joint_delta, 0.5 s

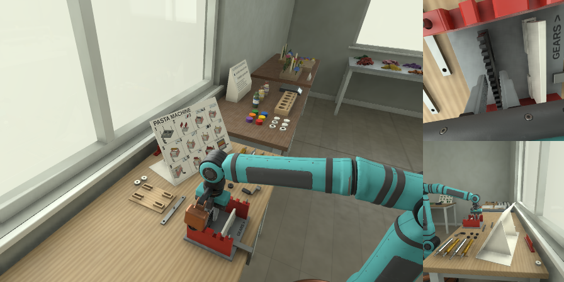R joints -2 -7 112 0 75 -89, 580 15 54, 0 0 -100, -100 -1 0, 20. Base. Camera 358 576 740, 34 -78 -53, -90 -43 6

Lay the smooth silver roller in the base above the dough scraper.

R548485453497565452504
